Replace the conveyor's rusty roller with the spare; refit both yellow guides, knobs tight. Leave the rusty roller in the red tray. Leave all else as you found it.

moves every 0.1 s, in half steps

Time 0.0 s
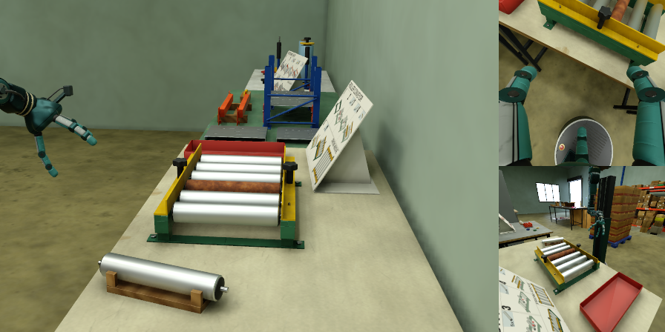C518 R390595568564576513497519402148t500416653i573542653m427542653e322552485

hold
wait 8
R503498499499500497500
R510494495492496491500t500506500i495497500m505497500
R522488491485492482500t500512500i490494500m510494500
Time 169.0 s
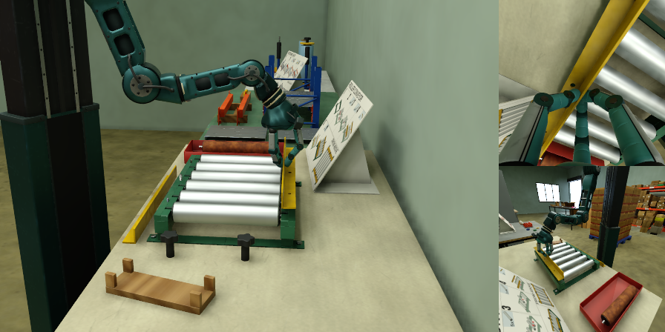C518 R522603569506600499400506507000t500489651i505503651m495503651e436551563

hold
hold
hold
R500502500499500502500
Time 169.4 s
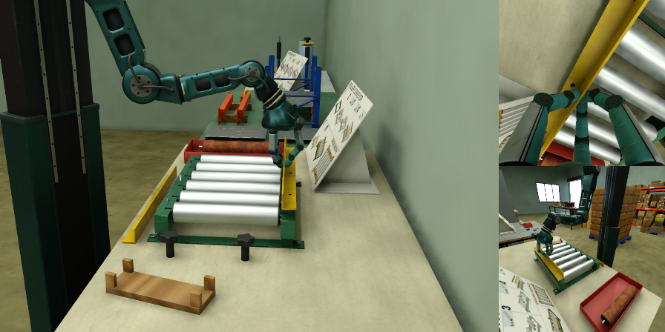C518 R522603569506600499400506507000t500489651i505503651m495503651e436551562

R500506500500500506500
R500510500
R500512500499500502500
R500512500
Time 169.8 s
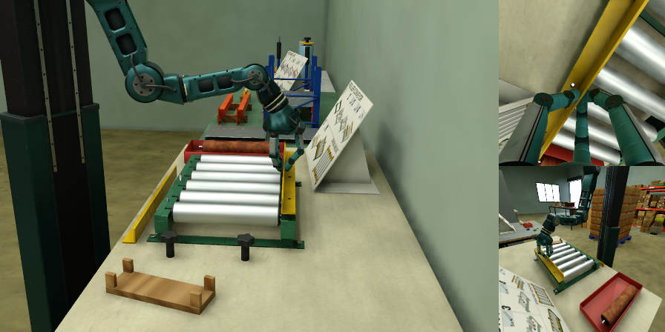C518 R523606569503600499400503507000t500489651i505503651m495503651e437551563

R500510500
R498510499
R498510499
R500512500
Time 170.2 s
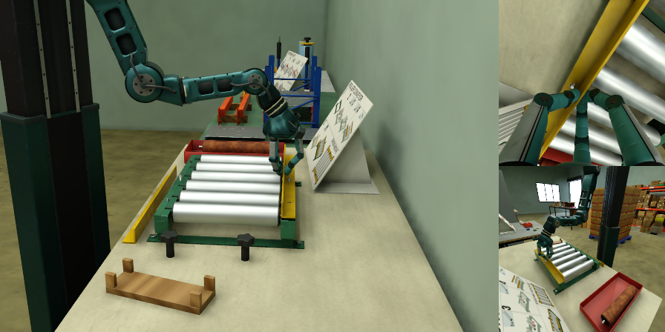C518 R522608569503600499400503507000t500489651i505503651m495503651e437551563

R500512500
hold
hold
R500504500t500522486i473484477m526485477
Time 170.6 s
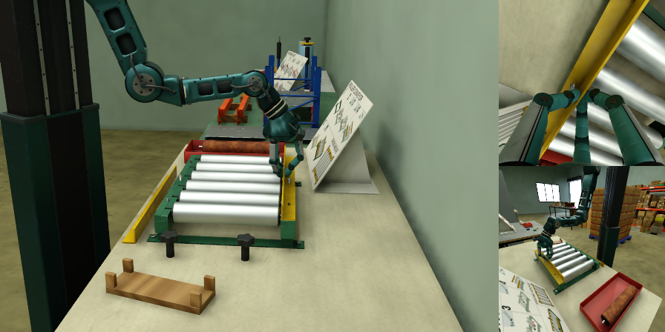C518 R523609569503600499400503507000t500489651i505503651m495503651e438551563

Rt500508496i490494494m510494494
Rt500499500i501500500m499500500
Rt500499500
Rt500499500i501501500m499501500
Rt500499499i501501499m499501499
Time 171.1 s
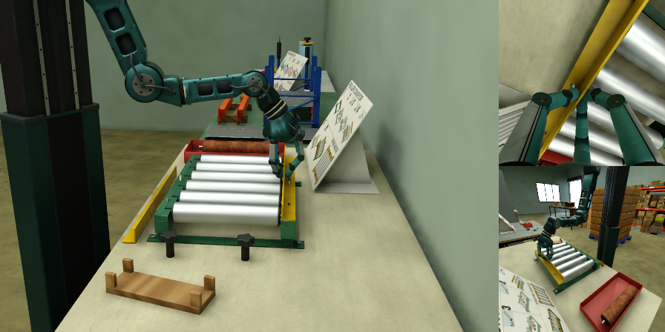C518 R523610569503600499400503507004t500486652i507504651m493504652e438551563

Rt500495500i506504500m494503500
Rt500493500i509505501m491505500
Ri508505501m491505500
Ri504502501m495503500
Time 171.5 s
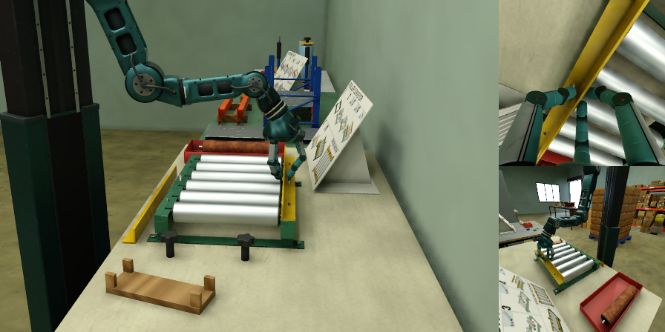C518 R523610569503600499400503507020t500480652i515509652m485508652e438551563

Rt500501501m499501501
Rt500503501
hold
Rt500502500
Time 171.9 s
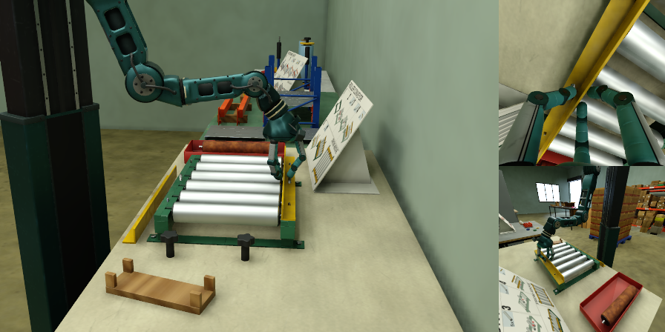C518 R523610569503600499400503507021t500481653i516509652m484509653e438551563

hold
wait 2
R498486499
R498468499
R499450502
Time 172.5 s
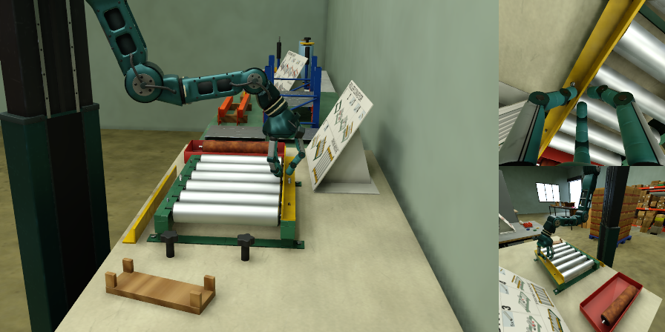C518 R522607569503600499400503507020t500482653i516509652m484509653e437551563

R499446502
R502470501
R503500499
R501510498
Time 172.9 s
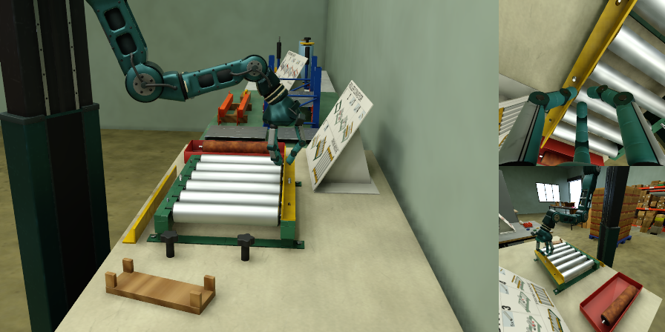C518 R522600569503600499400503507020t500482653i516509652m484509653e438551563

hold
hold
R500500500
R497500501
R485498501499504502500
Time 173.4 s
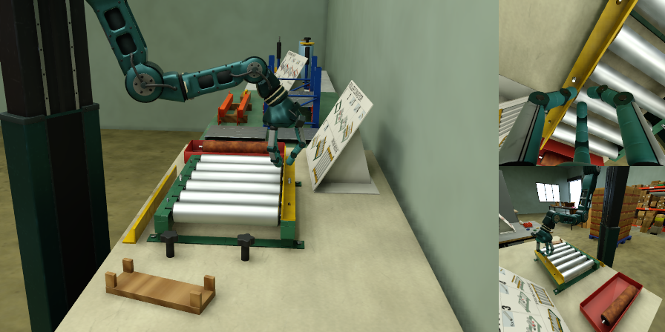C518 R522601569503600499400503508020t500482653i516509652m484509653e438551563

R468496502501510503500
R444492504501516503500
R421490503501522503500
R406494504499528502500
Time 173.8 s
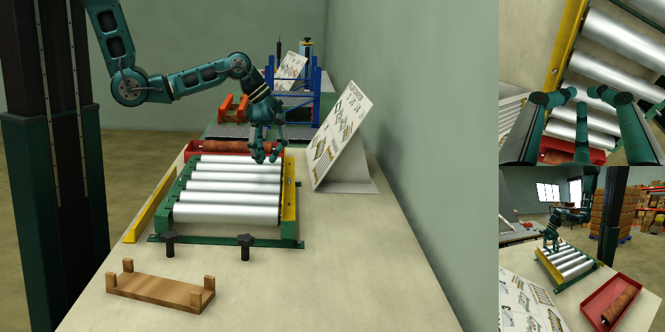C518 R509599569501600500402502521020t500482653i516509652m484509653e428553562

R401500506499532502500
R400506508501536504500
R402510509500536506500
R402510509498536506500
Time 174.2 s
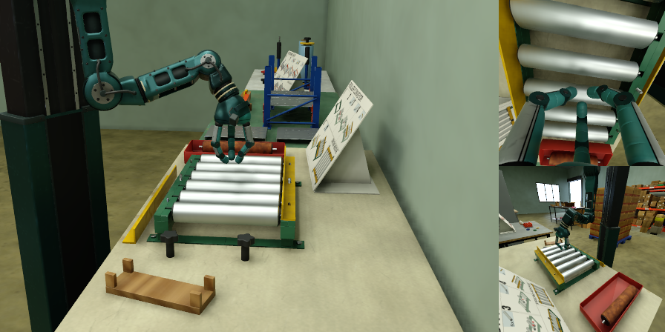C518 R487600571499600499411500546020t500482653i516509652m484509653e412555560

R400508508499534504500
R399506506499532504500
R399504506499530504500
R399506506499530504500
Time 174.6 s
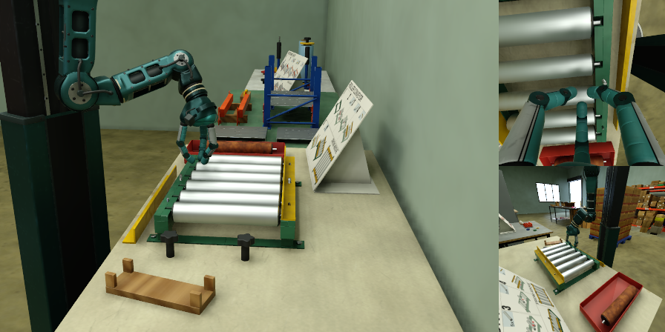C518 R465601573498600499424499565020t500482653i516509652m484509653e398554553

R401512506499532504500
R405528506501534504500
R413544507500534506500
R432560507500534506500
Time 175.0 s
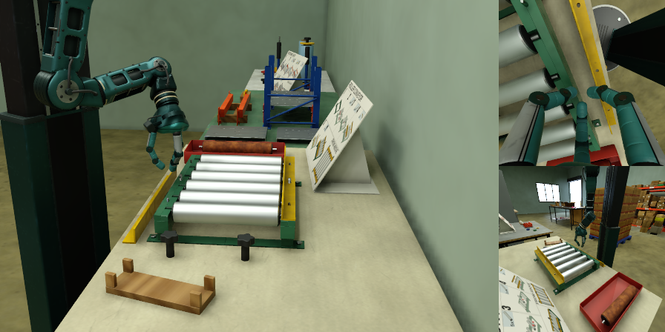C518 R446608574496600499443499582020t500482653i516509652m484509653e392552542

R455570508501530504500
R475560506501522504500
R485540506501514503500
R494520504
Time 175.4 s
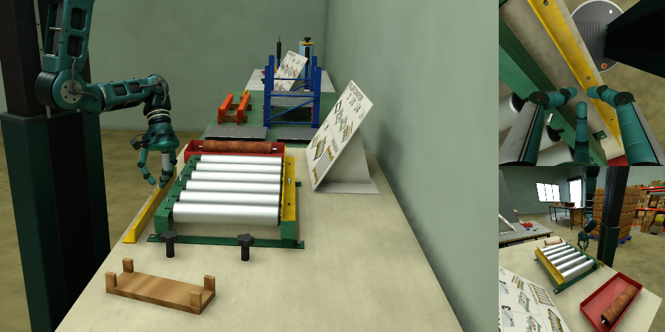C518 R441619575494600500455497589020t500482653i516509652m484509653e394552541

R497510501
hold
hold
hold
R500516500500502500500
